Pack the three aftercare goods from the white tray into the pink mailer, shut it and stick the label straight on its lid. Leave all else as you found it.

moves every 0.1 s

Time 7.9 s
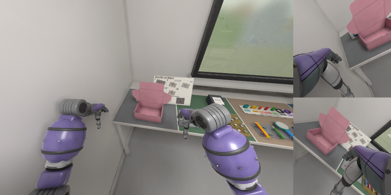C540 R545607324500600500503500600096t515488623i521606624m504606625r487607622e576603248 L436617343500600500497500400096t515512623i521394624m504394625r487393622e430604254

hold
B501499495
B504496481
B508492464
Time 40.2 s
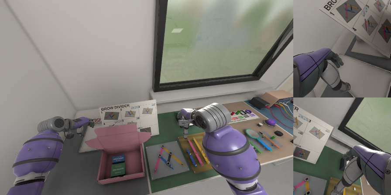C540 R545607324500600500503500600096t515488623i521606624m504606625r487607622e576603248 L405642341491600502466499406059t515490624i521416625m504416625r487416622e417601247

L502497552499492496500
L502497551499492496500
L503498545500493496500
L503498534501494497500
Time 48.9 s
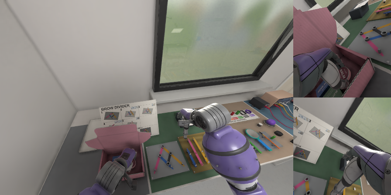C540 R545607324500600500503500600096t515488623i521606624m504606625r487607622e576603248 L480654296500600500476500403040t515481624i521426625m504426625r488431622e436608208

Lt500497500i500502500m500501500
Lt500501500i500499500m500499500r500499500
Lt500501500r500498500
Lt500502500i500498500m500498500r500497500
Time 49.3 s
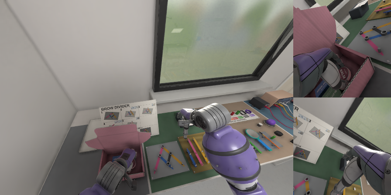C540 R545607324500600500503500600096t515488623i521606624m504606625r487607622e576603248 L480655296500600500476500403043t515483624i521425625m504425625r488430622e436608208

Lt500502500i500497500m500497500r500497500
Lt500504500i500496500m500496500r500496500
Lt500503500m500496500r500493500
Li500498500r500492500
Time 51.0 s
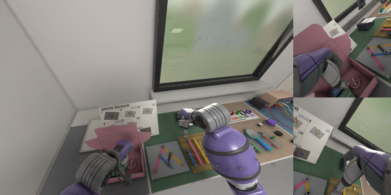C540 R545607324500600500503500600096t515488623i521606624m504606625r487607622e576603248 L479628295507600501481502402040t515480624i521426625m504425625r488426622e437609210

Lt500494499i500503499m500501499
Lt499500500i500501500m500501500
Lt500497500i500503500m500503500
Lt500502501i500500501 B499500501
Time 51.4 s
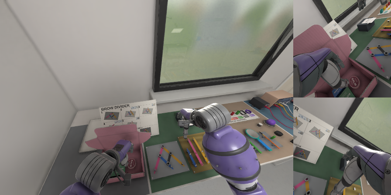C540 R545607324500600500503500600096t515488623i521606624m504606625r487607622e576603248 L479628295507600501481502402037t515478624i521427625m504426625r488426622e437609211

Lm500501500 B492497508
B480492521
B467485535
B457480547
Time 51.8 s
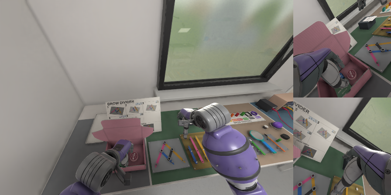C540 R545607323500600500503500600096t515488623i521606624m504606625r487607622e577603247 L479628295507600501481502402038t515479625i521427626m504427625r488426622e438609210

B449476555
B446475558
B446475558
B453478552
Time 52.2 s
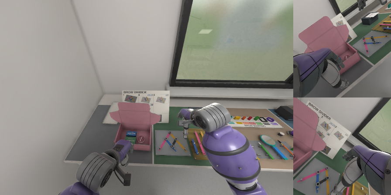C540 R545607324500600500503500600096t515488623i521606624m504606625r487607622e576603250 L479628295507600501481502402038t515479625i521427626m504427625r488426622e436609215

B460481544
B472487531
B486494516
hold
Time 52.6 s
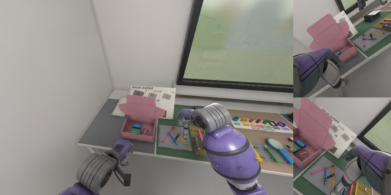C539 R545607324500600500503500600096t515488623i521606624m504606625r487607622e576603249 L479628295507600501481503402038t515479625i521427626m504427625r488426622e437609212

hold
hold
hold
hold
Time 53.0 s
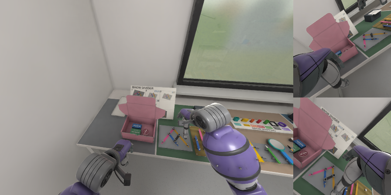C540 R545607324500600500503500600096t515488623i521606624m504606625r487607622e576603248 L479628295507600501481502402038t515479625i521427626m504427625r488426622e437609211

hold
hold
R499499507501502502500t500503501i500497501m500497500r500497500 L495501506500500497500
R497498516502504504500t500508502i500496501m500498500r500494500 L489503513501499494500
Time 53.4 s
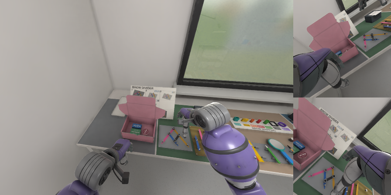C540 R545607326498600501505499600096t515489623i521604625m504605625r488605622e576603249 L478628297510599501481503402038t515479625i521427626m504427625r488426622e436609211

R494497528503506508500t500502501i500498501m500498500r500498500 L480507523501498490500
R491496537504509511500t500505500i500495500m500494500r500495500 L472509532501498486500
R490496540504511512500t500508500i500491500m500488500r500491500 L468509538502497484500
R490496539504513512500t500512500i500488500m500488500r500488500 L466508541502497483500
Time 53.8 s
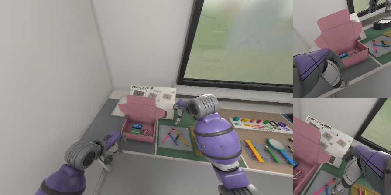C540 R541605339485599506517496598087t515496624i521597626m504598625r488598622e569603256 L469631309527596503485507401038t515479625i521427626m504427625r488426622e428608216

R491497532504513513500t500512500i500489500m500488500r500488500e486497514 L466507542502496482500
R492498525504513513500t500511500i500488500m500488500r500488500e496497508 L466505543502495482500
R494500518505514513500t500513500i500488500m500488500r500488500e501499502 L467502544502493483500
R495502512506513512500t500512500i500489500m500488500r500488500e500502495 L470497543501492484500
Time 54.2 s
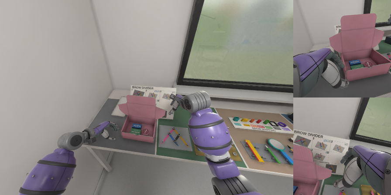C540 R537604351468593516537496593057t515511625i521582625m504583625r488583622e565601260 L455633328551586508495513401038t515479625i521427626m504427625r488426622e420606227

R495504506506512512500t500503500i500497500m500496500r500494500e499505490 L476489541500490486500
R495503503507512513500t501512498i500492499m500496499r500495500e502506488 L481480540499488488500
R496504502507512512500t500499500i500497500m500498500r500498500e498508485 L489474537497486490500
R497503502508512512500t500503500i500496500m500496500r500497500e497507485 L496468535496485492500
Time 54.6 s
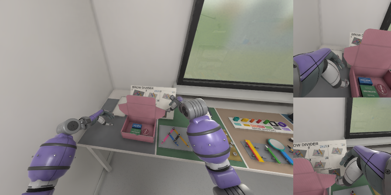C540 R534606354455583534556496583039t516520624i521573625m504576625r488575622e565604255 L447623347565574518517509402038t515479625i521427626m504427625r488426622e421605240

R497504502508512512500t500510498i500494499m500496499e499507484 L501466536497484492500
R497505501508512512500t500501500i500499500m500498500r500499500e500506484 L505468537498483492500
R497504501508511512500t500508499i500495500m500497500e500505486 L507473536498484492500
R497503500507510511500t499495501i500503501m500500501e501504488 L506479533499487493500
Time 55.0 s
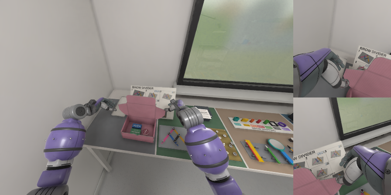C540 R533607355449569551570498572030t515526624i521570625m504572625r488573622e565606249 L448610363568567531540502408038t515479625i521427626m504427625r488426622e429604254

R498503500505508508500 L504486526500490494500
R499501500504505505500e500502494 L503492517501493496500
L501497508
hold
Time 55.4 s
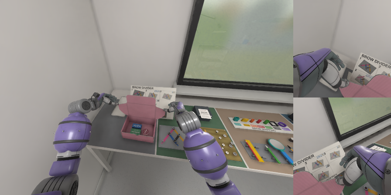C540 R532607355448563557574500567036t515521624i521573626m504573625r488573622e565607246 L449607370568563536547500412038t515479625i521427626m504427625r488426622e434603260

hold
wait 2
R498503501 L503503500
R495507503t500502500i500498500m500498500r500497500 L505507500t500497500i500503500m500502500r500503500
R491513504t501504500i500497500 L509513500t500494499i500504499m500501500
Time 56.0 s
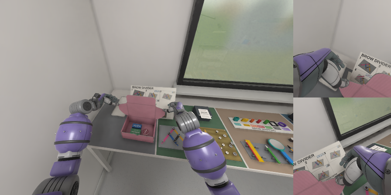C540 R532608356448563557574500567036t515521624i521572626m504572625r488573622e564608246 L450608370568563537547500412037t515479625i521427626m504428625r488427622e435603260

R489516504t500502500m500498500e498500501 L511516500t500497500i500503500m500502500e504503495
R489516504t500504500i500494500m500495500r500495500e500499501 L512516500t500495500i500505500m500505500r500505500e502503495
R491515503t500504500m500495500r500495500e501499502 L510515499t500496500r500505500e499502495
R492512501m500495500e500500501 L508512499i500504500m500505500r500505500e499502496
